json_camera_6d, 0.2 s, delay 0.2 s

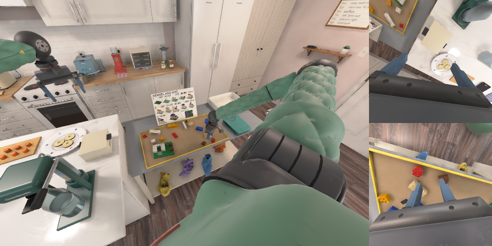R 205 107 994, 0 73 69, -62 54 -57, 43. L -565 -140 604, 0 73 69, -71 48 -51, 110. Camera 848, 0 -73 -69
{"right": {"position": [0.205, 0.107, 0.994], "rotation": [0.784, 0.428, -0.449, -0.620, 0.539, -0.570], "gripper": 0.043}, "left": {"position": [-0.565, -0.140, 0.604], "rotation": [0.700, 0.491, -0.518, -0.714, 0.479, -0.511], "gripper": 0.110}}

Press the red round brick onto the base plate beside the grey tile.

{"right": {"position": [0.245, 0.112, 1.014], "rotation": [0.698, 0.493, -0.520, -0.716, 0.476, -0.510], "gripper": 0.043}, "left": {"position": [-0.565, -0.140, 0.604], "rotation": [0.700, 0.491, -0.518, -0.714, 0.478, -0.512], "gripper": 0.110}}
